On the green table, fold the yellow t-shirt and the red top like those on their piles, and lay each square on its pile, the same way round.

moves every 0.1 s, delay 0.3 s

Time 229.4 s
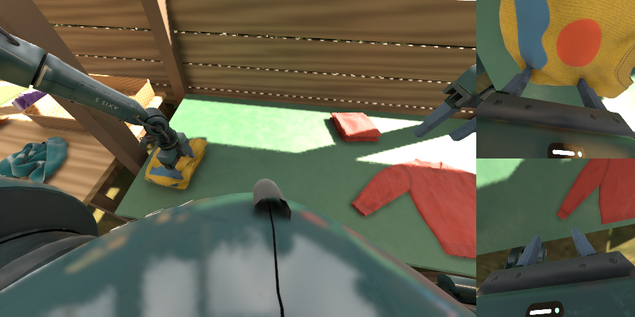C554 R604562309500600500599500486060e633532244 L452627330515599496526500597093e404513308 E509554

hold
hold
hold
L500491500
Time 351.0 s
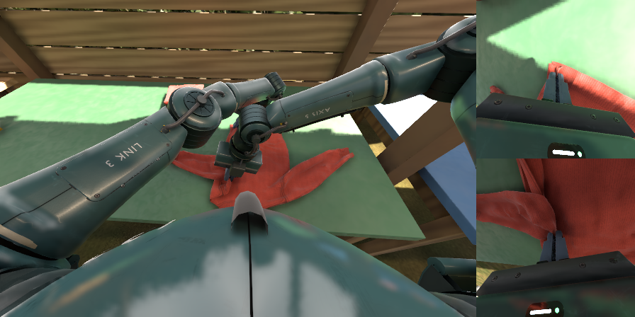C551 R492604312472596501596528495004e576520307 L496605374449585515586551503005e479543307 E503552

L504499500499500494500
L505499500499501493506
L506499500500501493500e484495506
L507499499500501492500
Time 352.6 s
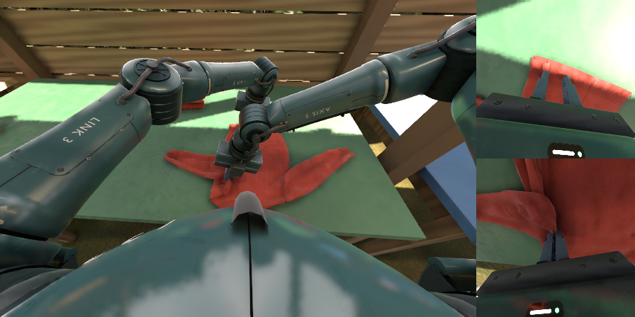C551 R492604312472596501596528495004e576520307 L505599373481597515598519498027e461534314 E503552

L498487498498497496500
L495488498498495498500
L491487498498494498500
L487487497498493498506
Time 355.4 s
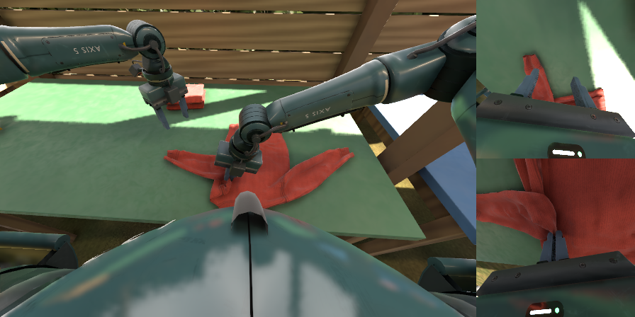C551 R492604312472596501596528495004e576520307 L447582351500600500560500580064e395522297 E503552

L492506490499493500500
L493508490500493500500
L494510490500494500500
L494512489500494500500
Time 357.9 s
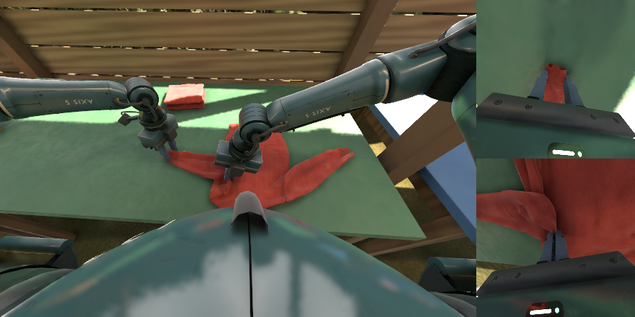C551 R492604312472596501596528495004e576520307 L442605336500600499529501596032e387530292 E503552

hold
L500501500
L500502500
L500502500
L500502500
hold
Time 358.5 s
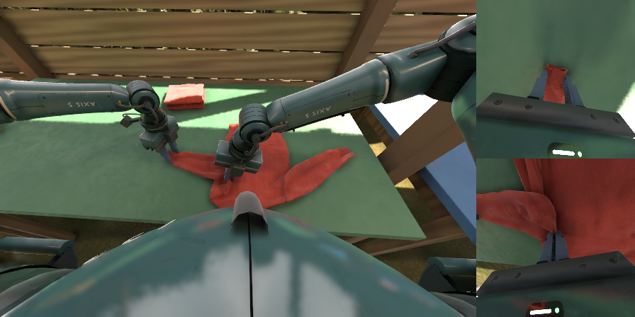C551 R492604312472596501596528495004e576520307 L442606336500600499529501596032e387530292 E503552

L499501500
L500502500500500500495
hold
hold
hold
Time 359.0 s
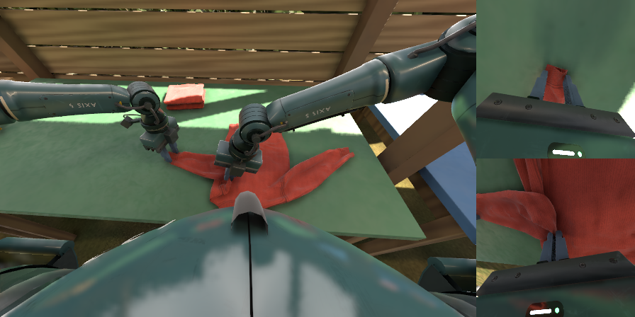C551 R492604312472596501596528495004e576520307 L442606337500600499529500596031e387530292 E503552

L500502500500500500494
hold
hold
hold
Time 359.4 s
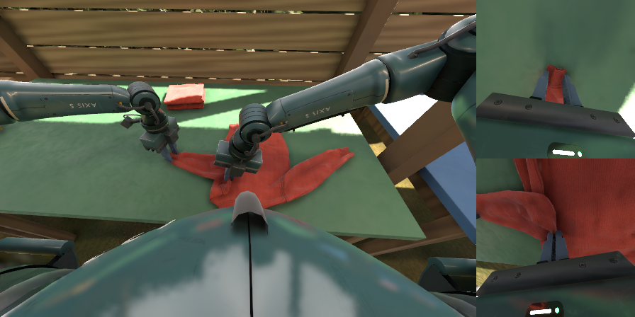C551 R492604312472596501596528495004e576520307 L442606337500600499529501596023e387530292 E503552

L500502500500500500495
L501502500
L501502500500500500497
hold
L500502500500500500497
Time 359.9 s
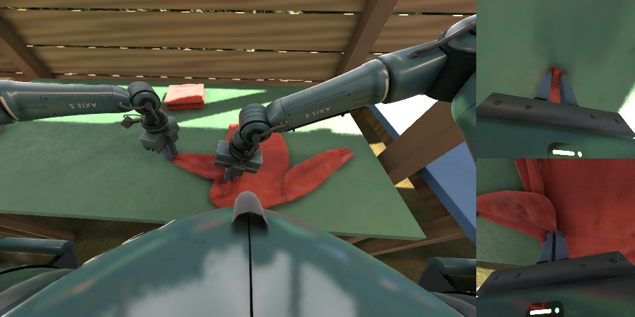C551 R492604312472596501596528495004e576520307 L442606337500600499529501596016e387530292 E503552

hold
hold
hold
L501501500500500500496
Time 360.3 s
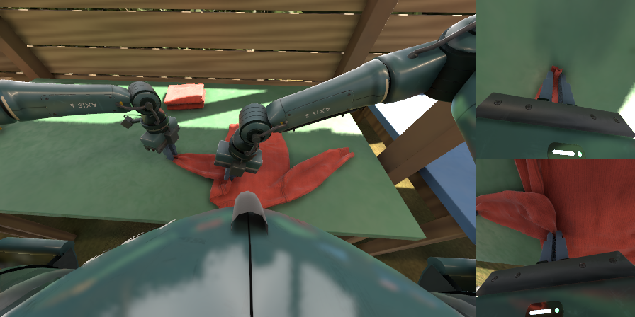C551 R492604312472596501596528495004e576520307 L442606337500600500529501596011e387530292 E503552

L501502500
hold
hold
hold
hold
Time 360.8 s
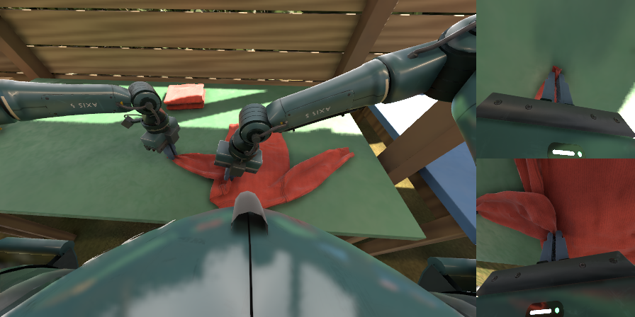C551 R492604312472596501596528495004e576520307 L443606337500600500529501596006e387530292 E503552

L501501500
hold
L500502500
hold
hold
hold
hold
hold
hold
hold
hold
hold
L500502500
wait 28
L500501500
hold
L500502500
hold
hold
hold
hold
hold
hold
hold
hold
hold
hold
L501495500500502500500
L502489501501503501500
L502485502501503502495
L503485503501503502500
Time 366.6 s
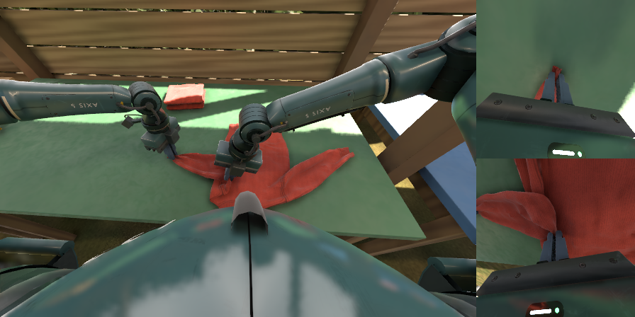C551 R492604312472596501596528495004e576520307 L443606337500600499529501596006e387530292 E503552

L504487504501504502500
L504489504501505502500
L505490505501506501500
L506491507500507500500
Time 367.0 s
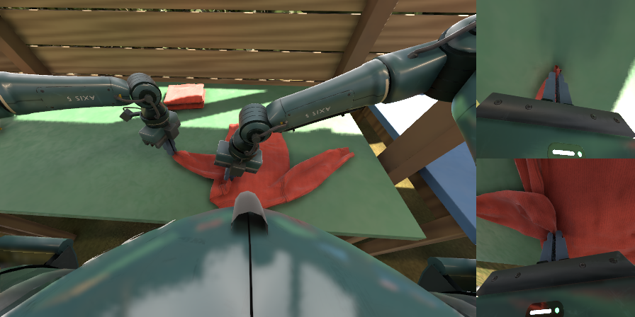C551 R492604312472596501596528495004e576520307 L444599338497600501535500594004e388527293 E503552

L507492510500509500500
L509492512500509500500
L511492513500509500500
L512493514500510500500
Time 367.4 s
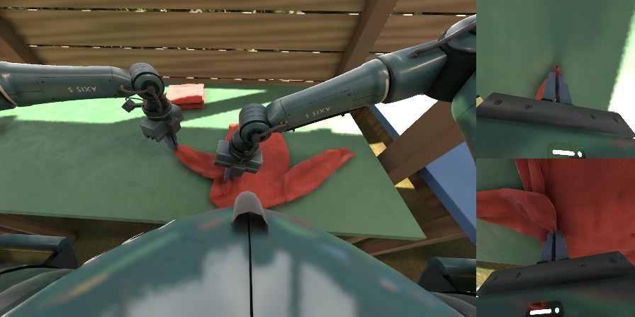C551 R492604312472596501596528495004e576520307 L446596340496600502543500590004e391526295 E503552

L513494515500511500500
L514495516501512500500e516494511
L515496515501512500500e516497511
L516498515500512499500e515500510
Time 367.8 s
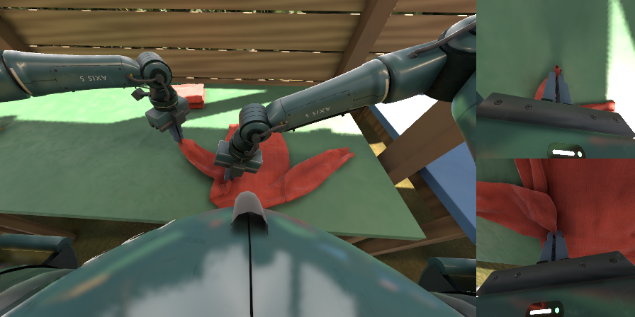C551 R492604312472596501596528495004e576520307 L451592346496600502556500583004e397525300 E503552

L516500514500512499500
L516500513501513500500
L517500512501513500500
L518501512500513500500
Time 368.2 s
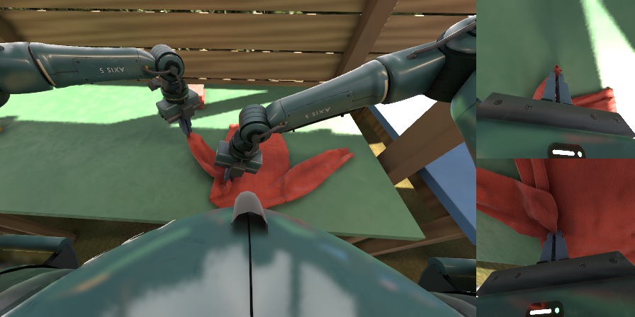C551 R492604312472596501596528495004e576520307 L458591353497600503570500571004e404524304 E503552

L519501512500513500500
L519501511500513500500
L519502510500513500500
L519502509500513500500
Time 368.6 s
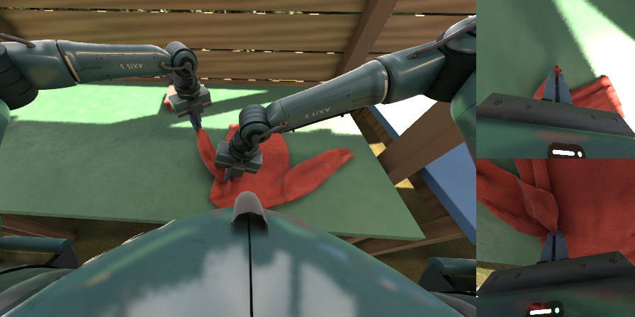C551 R492604312472596501596528495004e576520307 L465592358497600504583500556004e412525309 E503552

L519502508501513500500
L519501507501512499500
L519502506500512499500
L518504505500512500500
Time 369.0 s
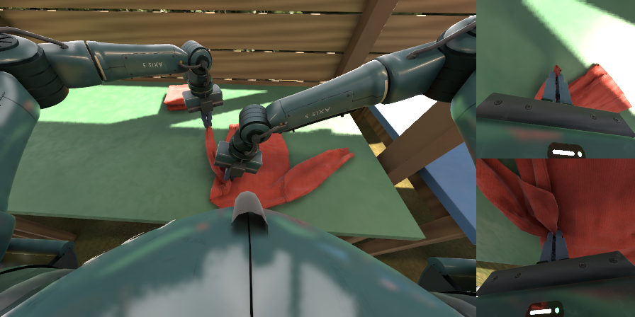C551 R492604312472596501596528495004e576520307 L474592363498600504592500538004e420527312 E503552

L517505504500511500500
L517504504501510500500
L516504503501509500500
L516505502500509500500
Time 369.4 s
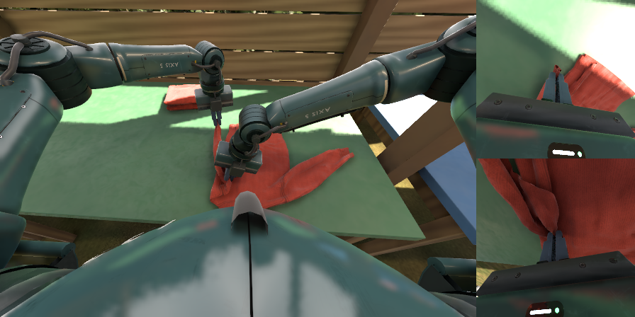C551 R492604312472596501596528495004e576520307 L482594365499600505598500521004e427529314 E503552

L515506502500509500500
L514506502500508500500
L513506502500507500500
L512506501500506500500
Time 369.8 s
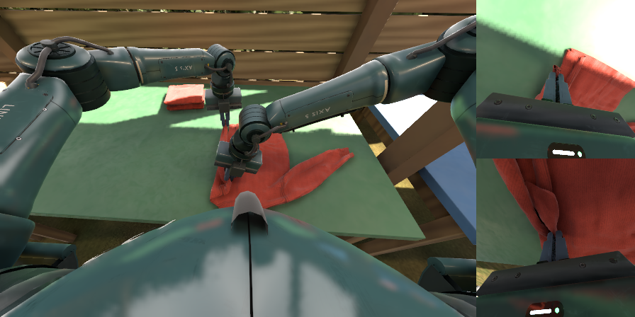C551 R492604312472596501596528495004e576520307 L489596366500600505600500507004e434531315 E503552

L512507501500504500500
L511508501500503500500
L511509500
L510508500
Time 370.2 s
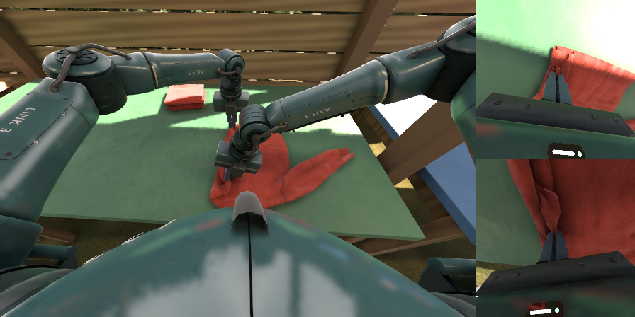C551 R492604312472596501596528495004e576520307 L494598367500600505600500497004e439533316 E503552

L506505500
hold
L500500500500501499500
hold
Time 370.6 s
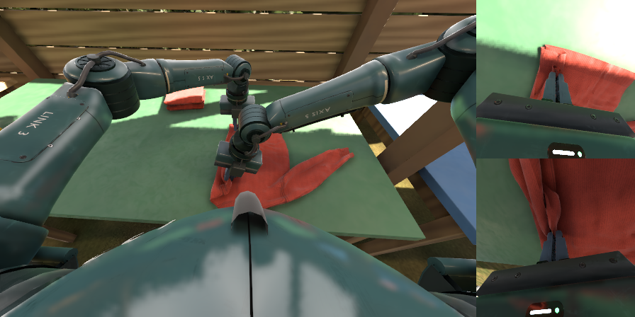C551 R492604312472596501596528495004e576520307 L499602367500600505600500495004e443535316 E503552

L500500500500500500500
R500500500500500500510 L500500501500500500510
R501500500500500500504 L501500501500500500504
R502501500500500500506 L501500500500500500506
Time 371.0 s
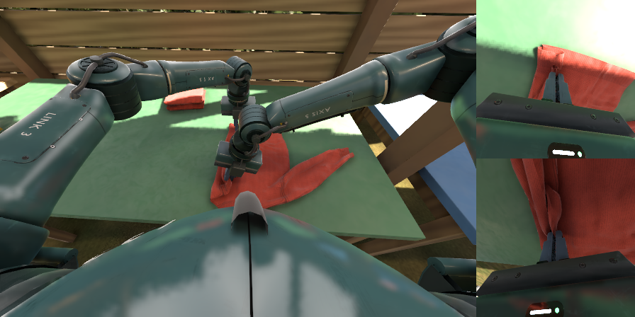C551 R492604312472596501596528495004e576520307 L499602367501600505600499494004e443536316 E503552

R503501500 L501500499
R503500500500500501511 L501500500500500500512
R503500500 L502500500
R503500500500500500506 L502500500500500500506
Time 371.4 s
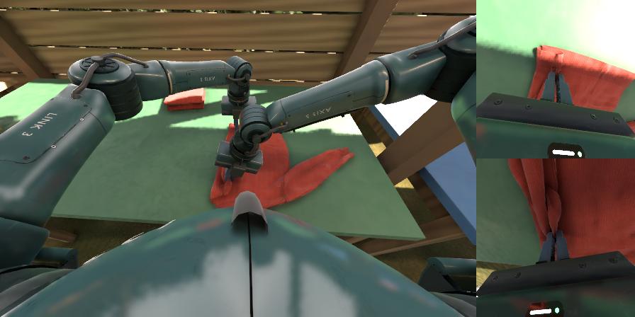C551 R493604312472596501596528495011e577520307 L499602367501600505600499494010e444536316 E503552

R503501500 L502500500
R503501500500500500506 L501500500500500500506
R503500500 L501500499
R503500500 L501500500
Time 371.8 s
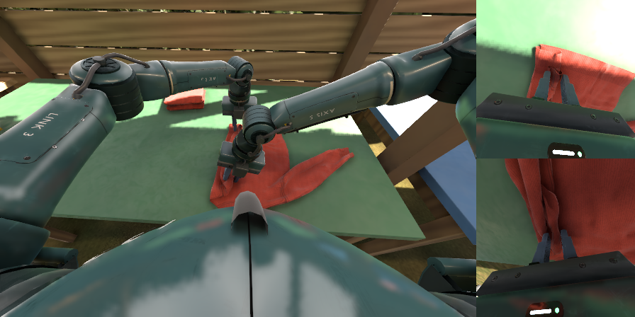C551 R494604312471596501596529495024e578520306 L500602368501600505600499494024e444536316 E503552

hold
R501499500 L501499500
R501493500 L501495500
R503487500 L502490500
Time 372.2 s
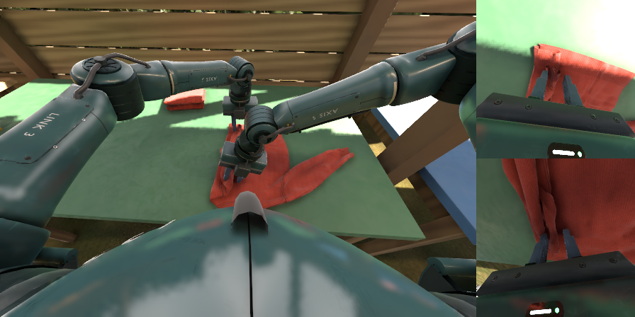C551 R495605312471596501596529495030e579520306 L500602368501600505600499494030e445536316 E503552

R505485499 L502487500
R505485499 L502487499
R506486500 L501488499
R507487499 L501488500500500500503
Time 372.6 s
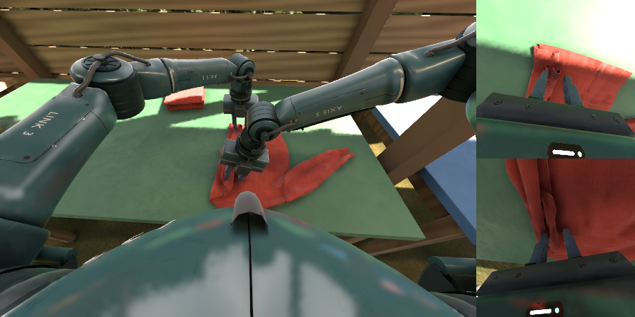C551 R496601312471596501596529495030e582518305 L501599368501600505600499494030e445534316 E503552

R508488499500500499500 L500487500
R509488500500500498503 L499488500
R511489500500500498500 L496488499
R514489500500500498500 L493487498
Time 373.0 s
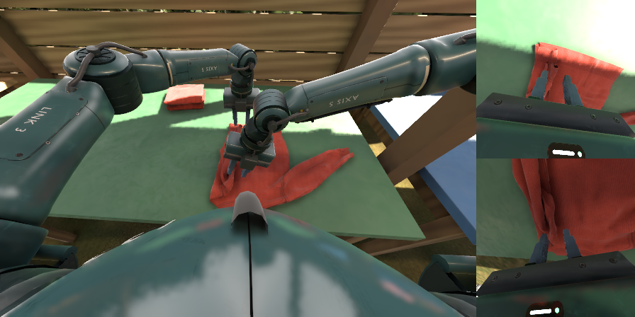C551 R499595311471596501596529495030e585515302 L502594367501600505600499494033e445531316 E503552

R516488500500500498500e512490491 L490486496
R519488499500500498500 L487487494500500500503
R522489499500500497500 L483487493
R524489500499500497500 L481487492
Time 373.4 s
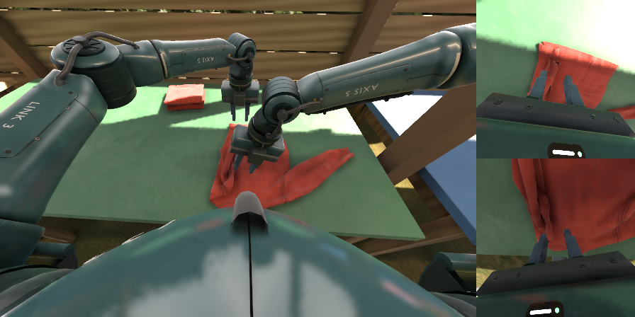C551 R504590311474597501596526495033e590512299 L499588366501600505600499494033e441528316 E503552

R525489501500500497500 L481487490e477487495
R527489501500500497500 L483488488500500500504
R529490501500500497500 L487490487
R529491501499500497503 L491493486499500501500
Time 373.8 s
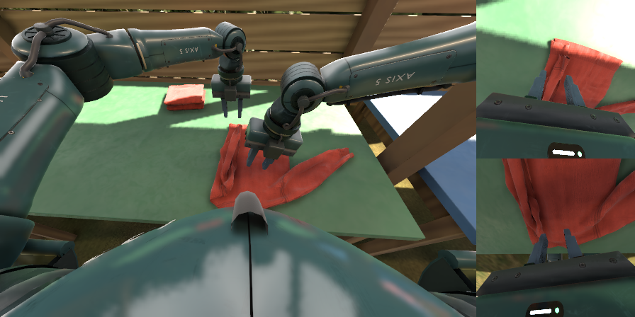C551 R514585311478597501597522495033e598510294 L492582363501600505600499494036e431523314 E503552

R529492501499500497500e518497483 L494495484
R528493503500500497500 L497496481498500500504
R527495504501500497500 L498497477
R526496506502500497500 L499497474
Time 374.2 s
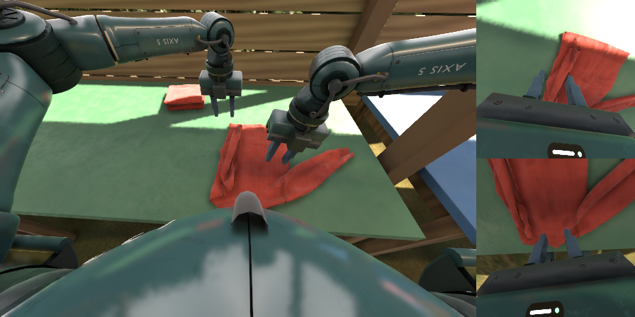C551 R528580312482598501598518495036e607509286 L487578356500600505600500494040e424520312 E503552

R526496510502500498500 L499497472499500501500
R527496515502500498500 L498497472498500501504
R527497520503500498500 L498498472
R525498523503501498500 L498499474498499500500
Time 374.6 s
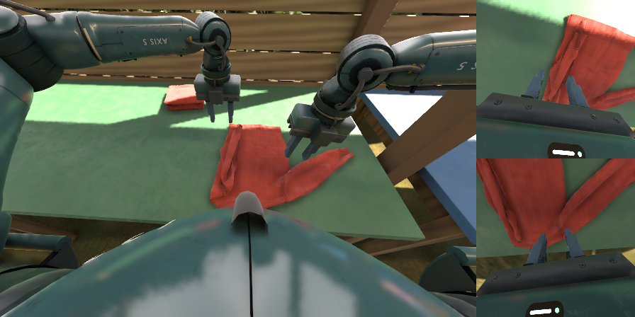C551 R540578315485599503599515495036e614511280 L486577345500600504600500494044e419518310 E503552

R522498524503501498500e503499495 L499499477
R519498525502500498500 L500499481498500500500
R514498525503500498500 L501500484
R510500524 L502500487
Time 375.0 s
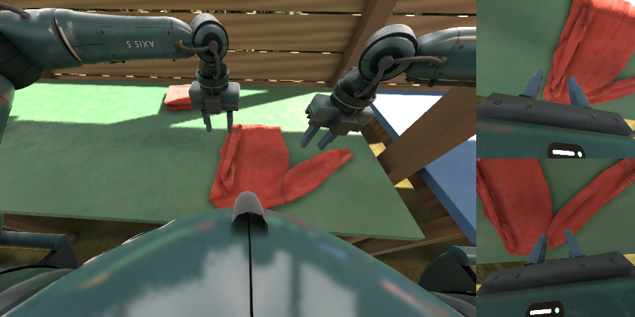C551 R550577323488599506599513495036e618512276 L485576335500600502600500495048e415517309 E503552

R506500523502500499500 L505500489
R502500521502500499500 L509500490
R500500521502500499500 L513500490
R500500521 L515500491e513495503
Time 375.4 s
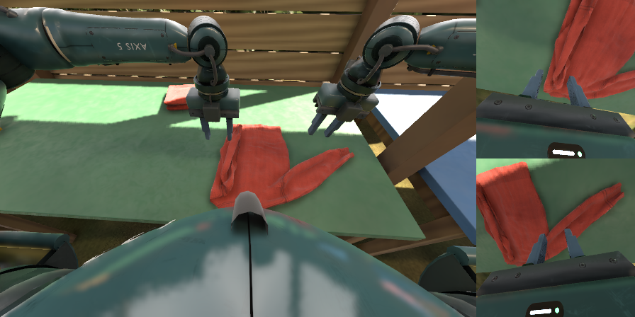C551 R556576335490599510599511496036e616512278 L487576327500600501600500495048e415517308 E503552

R500501520501500499500 L515500492
R500502519502500499500 L516500492
R499502519 L517500493
R498502518e490498510 L517500494
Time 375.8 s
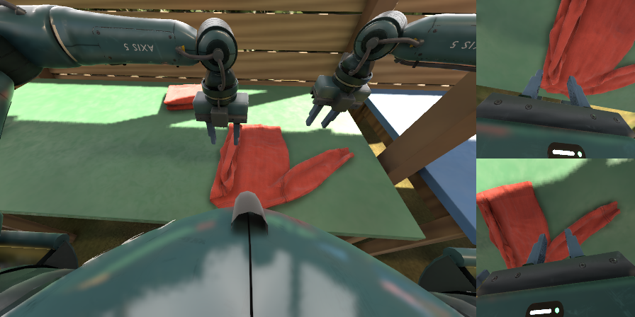C551 R556576344491599512599509496036e612513283 L493576323500600500600500495048e420515310 E503552

R497502517501500500500 L517500495
R496501517 L517500495
R496502517 L517501496
R496502516501500499500 L516500497
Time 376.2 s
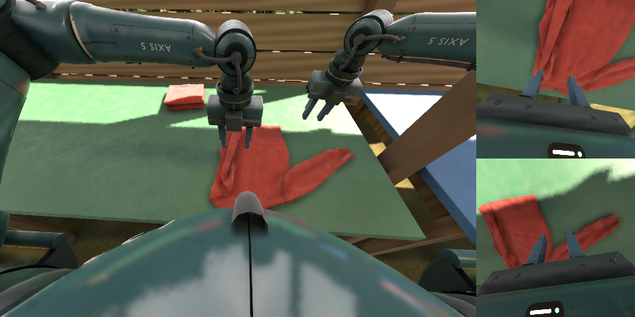C551 R555577351492599513600509496036e608513288 L499576321500600500600500495048e427515311 E503552

R495502516 L516500497
R495502515 L515500498
R497502509501501500500 L509501499
hold
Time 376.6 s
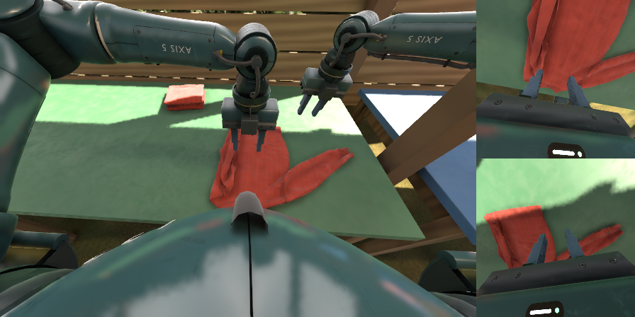C551 R553578359492599514600508496036e603514292 L506576319500600500600500495048e434515313 E503552

hold
hold
R498503501 L506501499
R496505502 L511502498
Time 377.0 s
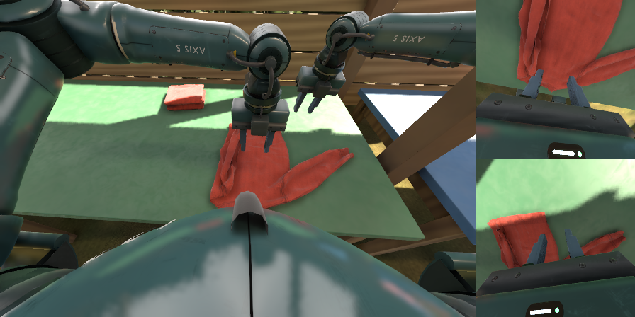C551 R552579362493599515600508496036e601515294 L510576319500600500600500495048e436515313 E503552

R495507502 L513504497
R495507502 L514504497
R495508502 L515505497
R495509503 L516506497
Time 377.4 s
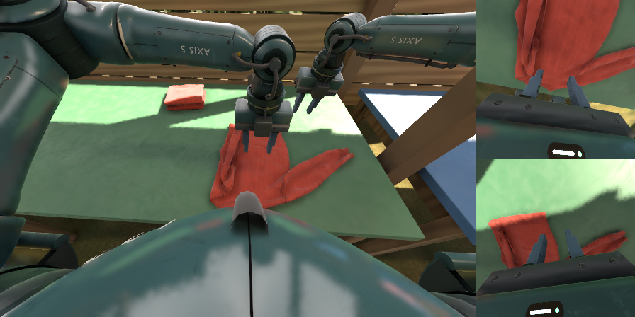C551 R551580362493599515600508496036e600515295 L513577318500600500600500495048e440516313 E503552

R494510503 L517508497
R493511503 L518509496
R493512502 L518510495
R493513503 L519510496
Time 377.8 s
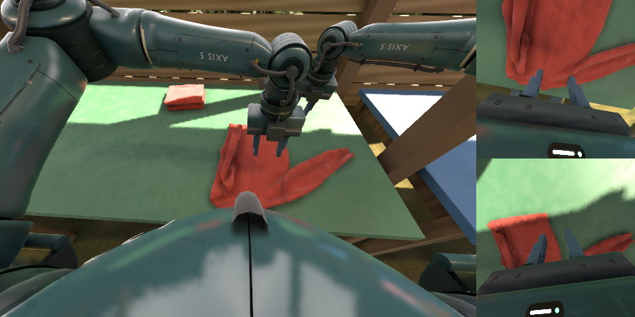C551 R549584363493599515600508495036e598517297 L520579317500600500600500495048e447517314 E503552

R494513503 L520512496
R494514503 L519513495
R493514503 L518514495
R493514502500499500500 L518514496
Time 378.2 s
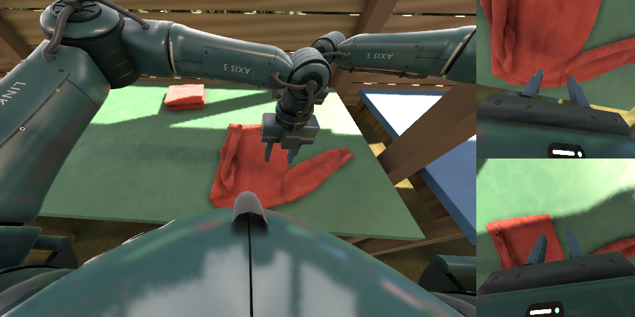C551 R546589365493599515600508496036e595520299 L528584315500600500600500495048e455520313 E503552

R494514502 L517515496e519506496
R494514502e493503504 L517515496
R494513502 L516515496
R495511502 L514515496
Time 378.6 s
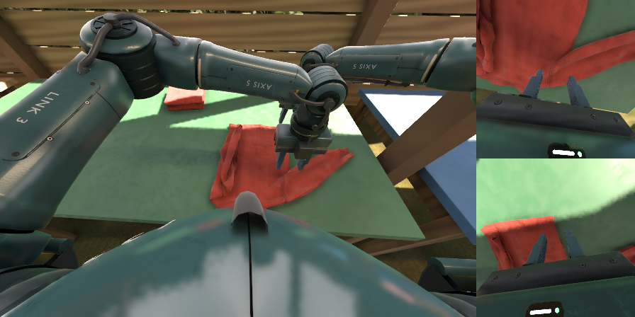C551 R542596366493599515600508496036e593523301 L537591313500600500600500495048e464523312 E503552

R497512501 L511515497
R498511501 L508515498
R498510500 L505514499
R499509500 L502513499
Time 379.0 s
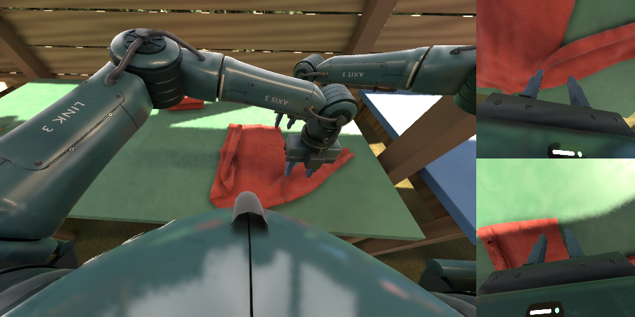C551 R540601366492599515600508496036e590525303 L543597312500600500600500495048e470527311 E503552

R500508501 L501512500
R500507500 L500511500
R500504500 L500507500
hold
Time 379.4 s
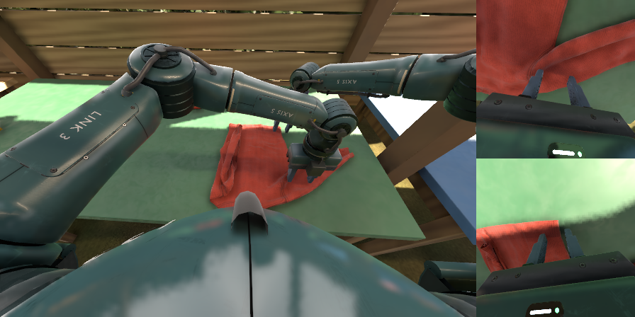C551 R540605367492599515600508496036e589527303 L544603311500600500600500495048e472531310 E503552

R500500500
hold
hold
R500501500 L500501500
